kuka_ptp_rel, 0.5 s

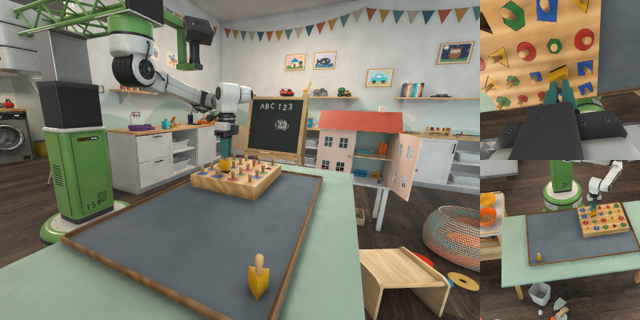R joints -90 76 93 125 -76 -96 -35, 619 147 870, 0 0 -100, 0 -100 0, 12. Torso joints 363. Base. Camera 1018 -572 1050, -41 88 -24, 90 43 3

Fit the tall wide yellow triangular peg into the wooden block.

PTP_REL {A1 -0.61, A2 -1.52, A3 2.46, A4 -0.63, A5 2.67, A6 1.21, A7 1.31}
GRIP(0.3)
